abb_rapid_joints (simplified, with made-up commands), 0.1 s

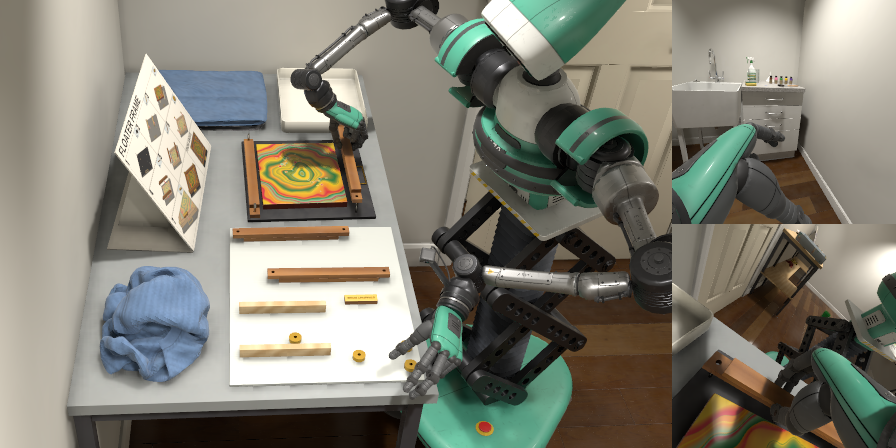R joints 67 95 -80 112 111 -101 -142, 247 -412 72, -4 4 -100, -92 39 5, 19, tips 14 29 124, 24 62 126, 6 63 125, -10 43 56, -22 42 51. L joints 88 74 -104 123 4 -82 153, 550 354 152, 74 -1 -67, -28 -91 -30, 96, tips 15 12 123, 24 -106 124, 6 -106 126, -10 -40 67, -21 -39 59. Torso joints 236. Base. Camera 1194 1163 1300, -40 -67 -63, -88 46 7
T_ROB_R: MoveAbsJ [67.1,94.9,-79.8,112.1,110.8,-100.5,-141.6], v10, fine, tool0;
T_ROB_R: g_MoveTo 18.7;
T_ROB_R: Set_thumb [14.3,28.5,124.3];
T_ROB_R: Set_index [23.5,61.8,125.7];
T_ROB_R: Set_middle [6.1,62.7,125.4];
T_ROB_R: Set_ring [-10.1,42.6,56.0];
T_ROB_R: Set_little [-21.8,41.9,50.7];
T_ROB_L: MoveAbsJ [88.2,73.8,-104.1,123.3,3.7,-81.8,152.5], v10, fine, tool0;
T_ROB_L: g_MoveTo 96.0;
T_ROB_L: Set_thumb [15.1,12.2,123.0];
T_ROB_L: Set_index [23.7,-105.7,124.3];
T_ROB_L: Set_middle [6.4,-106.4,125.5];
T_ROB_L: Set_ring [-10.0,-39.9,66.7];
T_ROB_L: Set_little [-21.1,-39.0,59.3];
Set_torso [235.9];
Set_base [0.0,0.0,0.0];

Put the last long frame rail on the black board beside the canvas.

T_ROB_R: MoveAbsJ [67.0,94.8,-79.8,112.2,110.5,-100.4,-141.7], v20, fine, tool0;
T_ROB_R: g_MoveTo 3.9;
T_ROB_R: Set_thumb [16.0,48.3,118.3];
T_ROB_R: Set_index [22.7,52.2,122.4];
T_ROB_R: Set_middle [5.7,52.9,121.3];
T_ROB_R: Set_ring [-10.7,42.1,56.5];
T_ROB_R: Set_little [-21.1,41.1,51.3];
T_ROB_L: MoveAbsJ [88.2,73.8,-104.1,123.3,3.7,-81.8,152.6], v10, fine, tool0;
T_ROB_L: g_MoveTo 95.6;
T_ROB_L: Set_thumb [15.0,12.0,123.1];
T_ROB_L: Set_index [24.2,-105.6,124.3];
T_ROB_L: Set_middle [6.4,-106.5,125.5];
T_ROB_L: Set_ring [-10.2,-40.2,66.5];
T_ROB_L: Set_little [-21.0,-38.8,59.9];
Set_base [0.0,0.1,0.0];
